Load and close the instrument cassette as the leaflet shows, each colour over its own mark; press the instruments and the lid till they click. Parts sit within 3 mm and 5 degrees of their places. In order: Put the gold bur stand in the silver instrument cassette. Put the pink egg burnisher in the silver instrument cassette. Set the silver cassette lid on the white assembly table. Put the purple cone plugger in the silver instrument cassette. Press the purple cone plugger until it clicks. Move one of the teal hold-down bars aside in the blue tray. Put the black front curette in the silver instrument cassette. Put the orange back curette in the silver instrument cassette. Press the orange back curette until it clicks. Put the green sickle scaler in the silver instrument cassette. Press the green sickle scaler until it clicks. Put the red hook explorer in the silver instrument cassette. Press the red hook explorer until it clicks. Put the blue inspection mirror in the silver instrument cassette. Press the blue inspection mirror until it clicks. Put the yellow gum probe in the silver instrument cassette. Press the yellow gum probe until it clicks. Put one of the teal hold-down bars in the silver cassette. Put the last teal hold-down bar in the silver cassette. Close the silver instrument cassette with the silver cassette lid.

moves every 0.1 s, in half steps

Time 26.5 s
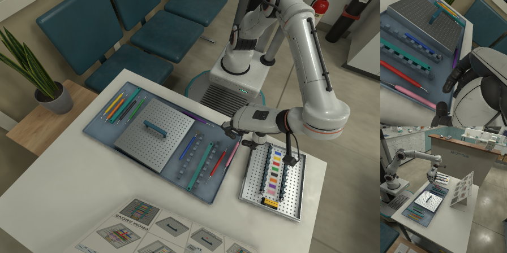C562 R546661320499600501416499554009t524545654i525588656m509562605r486557593l469556585e573588409

hold
hold
R497502499497500495500t500504500i500496500
R495508498494500487500t500502500i500498500m500500499l501500499
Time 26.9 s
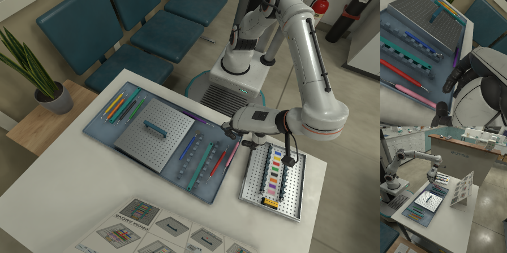C562 R546662319501600500416501554008t524546654i525588656m509562605r486557593l469556585e573588409

R492520497489500483500m499500500l501500500
R494532496489500483500i500499500
R496536497t500502499i500497499m500500499r500500499l500500498
R498528501496498497500t500499500i500500501m500500501r500500501l500499500
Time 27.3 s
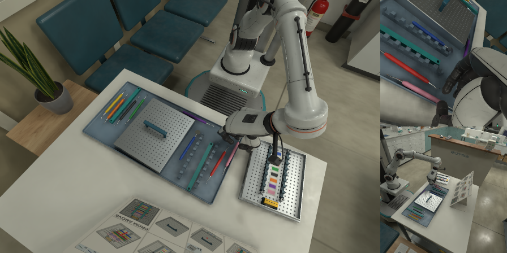C562 R545668318512599495417512554005t524548654i525585656m509562604r486557593l470556584e570587411

R501514502t500502500i500498500m500499500r499500500l500500499
Rt500501501i500499500m500500501r500500501l500500501
R499498503t500501500i500498499
Rt501503499i501496498m500501498r500500497l500500498
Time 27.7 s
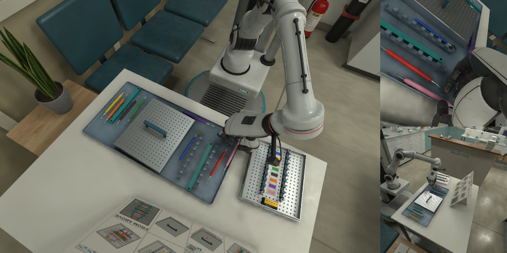C562 R545670318512599494416513553003t524549654i525584656m509562605r486557594l470556585e570586411

Rt501505498i501494498m500500495r500500496l501501496
Ri501495498r500500496
Rt499498501i499503501m500500503r500500503l500500502
R497498504t499496502m500500503r500500503l500500503
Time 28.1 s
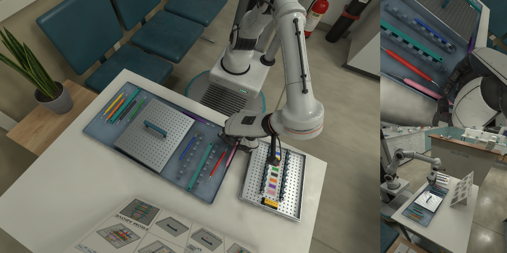C562 R545670318512599494416513553000t525551653i526582655m509561603r486557592l470556583e570586411

R494498505i499504502m500500503r500500503
R490500507m500500502l500499501
R487502509
R483504511
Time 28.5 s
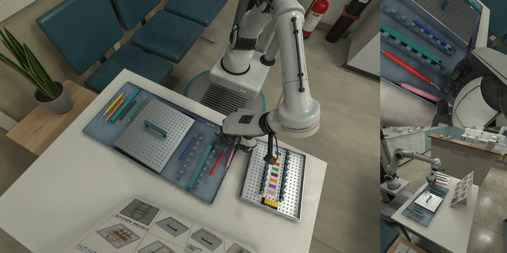C562 R543670319512599494416513553003t524549654i525584657m509561605r486557594l469555584e570586412

R487504509l501500500
R492504506
Rt501500501
R499502503
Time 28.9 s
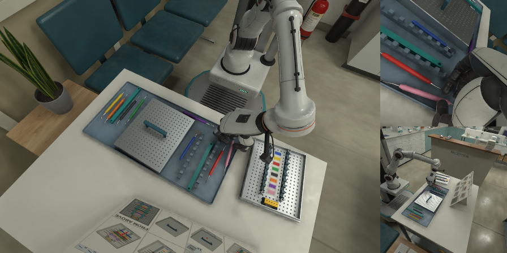C562 R541671320512599494416513553002t524549654i525584656m509561605r486557594l470555584e569585413

hold
hold
Rt500501501i500498501
Rt500504500i501495500
